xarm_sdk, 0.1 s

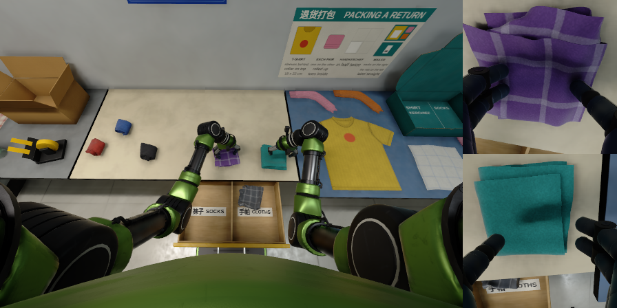R 515 -238 881, 14 -2 -99, -1 -100 1, 75, tips 0 -47 146, 12 45 147, -12 46 147. L 542 23 823, 0 2 -100, 17 -99 -2, 64, tips 0 41 146, 12 -40 146, -12 -40 147. Base. Head 0 62. Camera 98 -1 1665, 47 0 -88, 0 -100 0
right.set_servo_cartesian([515.0, -238.4, 880.9, 179.2, -8.0, -0.7])
right.set_gripper_position(506)
right.move_thumb(0.0, -46.8, 145.9)
right.move_index(11.5, 44.9, 146.6)
right.move_middle(-11.5, 45.6, 146.5)
left.set_servo_cartesian([541.8, 23.5, 822.7, -179.1, 0.1, 9.5])
left.set_gripper_position(433)
left.move_thumb(0.0, 41.1, 145.6)
left.move_index(11.5, -40.3, 146.5)
left.move_middle(-11.5, -40.0, 146.6)
base.move(0.0, 0.0, 0.0)
head.move(0.0, 62.1)

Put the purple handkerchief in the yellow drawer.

right.set_servo_cartesian([515.1, -238.2, 880.8, 179.2, -8.0, -0.7])
right.set_gripper_position(503)
right.move_thumb(0.0, -46.2, 145.6)
right.move_index(11.5, 45.3, 146.6)
right.move_middle(-11.5, 45.6, 146.6)
left.set_servo_cartesian([541.7, 23.1, 820.0, -179.1, 0.1, 9.5])
left.set_gripper_position(437)
left.move_thumb(0.0, 41.5, 145.6)
left.move_index(11.5, -40.2, 145.7)
left.move_middle(-11.5, -40.2, 146.6)
base.move(-0.2, -0.1, 0.0)
head.move(0.2, 62.1)
